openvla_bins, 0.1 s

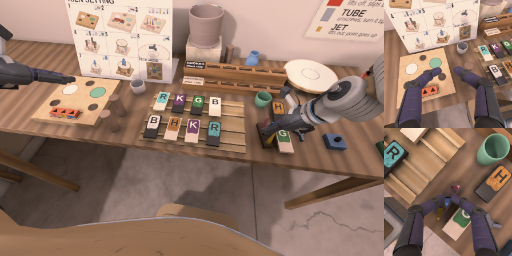R 248 0 522, -21 23 95, 86 -42 29, 10, tips 0 -14 146, 0 13 147. L -357 -141 447, 26 -20 95, 94 29 -20, 25, tips 0 21 146, 0 -21 146. Base. Camera 480, 0 -56 -83

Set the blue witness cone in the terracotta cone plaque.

128 123 120 128 129 129 0 128 128 128 128 128 128 128 128 128 128 128 128 52 128 128 128 128 128 128 128 128 128
